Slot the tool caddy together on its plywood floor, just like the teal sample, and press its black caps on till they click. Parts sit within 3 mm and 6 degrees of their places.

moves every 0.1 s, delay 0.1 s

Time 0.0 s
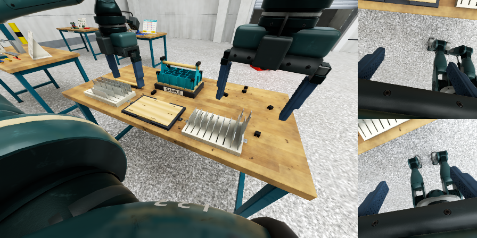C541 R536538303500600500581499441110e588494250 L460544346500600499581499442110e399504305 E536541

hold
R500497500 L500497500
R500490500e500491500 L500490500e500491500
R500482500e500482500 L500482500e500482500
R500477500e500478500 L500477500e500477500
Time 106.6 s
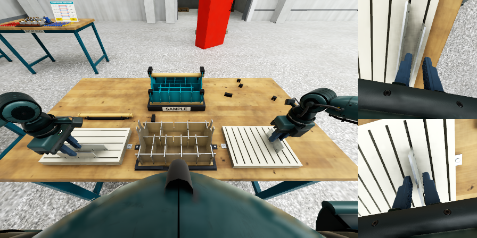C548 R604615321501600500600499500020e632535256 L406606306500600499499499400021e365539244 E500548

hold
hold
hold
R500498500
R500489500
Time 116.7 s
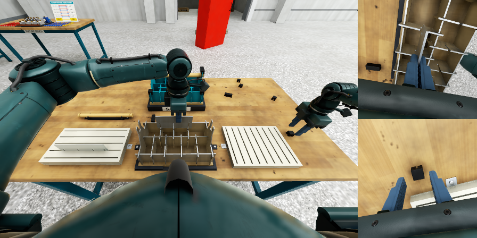C548 R638619337501600499492499400042e628537268 L501592330500600500499500400002e427538313 E500548

L500511500
L500512500
L500515500
L500517500
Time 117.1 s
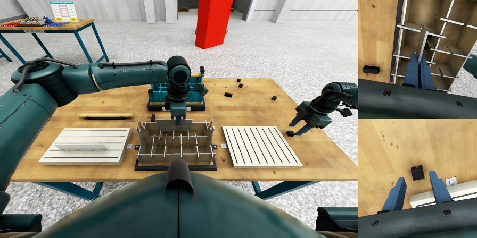C548 R638619337501600499492499400042e628537268 L500597330500600500499500400002e427539313 E500548

L500518500
L500518500
L500519500
L500518500
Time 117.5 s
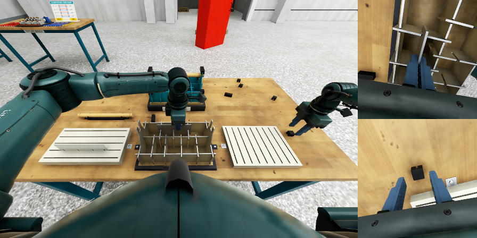C548 R638619337501600499492499400042e628537268 L500605330500600499499499400002e427544313 E500548

L500517500
L500515500
L500509500
hold
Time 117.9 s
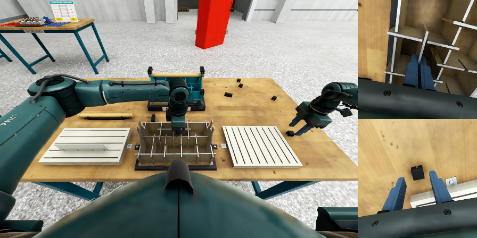C548 R638619337501600499492499400042e628537268 L500611330500600500499500400002e428548312 E500548

hold
R500501500 L500502500500500500518
hold
hold
L500499500
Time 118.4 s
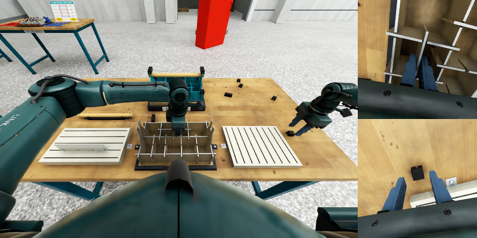C548 R638619337501600499492499400042e628537268 L500612330500600500499500400012e428548312 E500548

hold
hold
L500495500
L500485500
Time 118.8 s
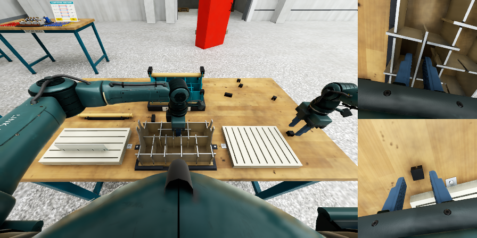C548 R638619337501600499492499400042e628537268 L501612330500600500499500400020e428548312 E500548

L498473500500498500500
L495462499500495500500e493479500
L486459498500487500500e485475498
L472464495500475500500
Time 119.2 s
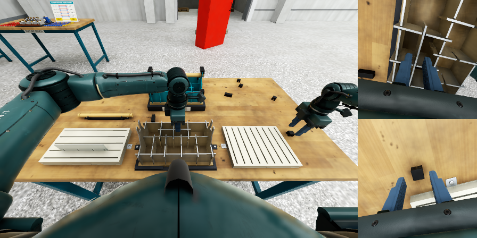C548 R638620337501600499492499400042e628537268 L499601330500600500503500400020e426543312 E500548

L462470493500466500500
L458472493500462500500
L457476493499461500500
L456480492499460500500
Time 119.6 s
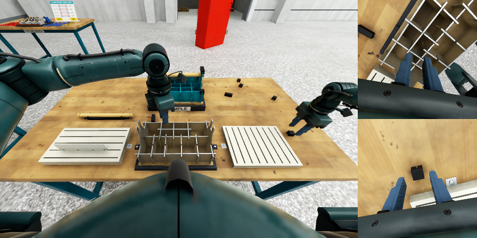C548 R638619337501600499492499400042e628537268 L487588328500600501540500408020e412535308 E500548

L455487492499459501500e463492477
L455493493499459501500e463494474
L456499493499460500500e465499472
L456504493500460500500e467504470
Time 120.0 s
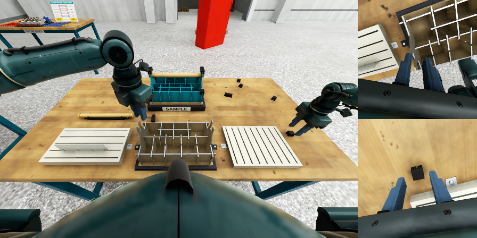C548 R638619337501600499492499400042e628537268 L465580325500600500589500455020e395532298 E500548

L456509492500460500500e468505467
L456514492500459500500e470506465
L456516493499459500500
L456519493499460500500
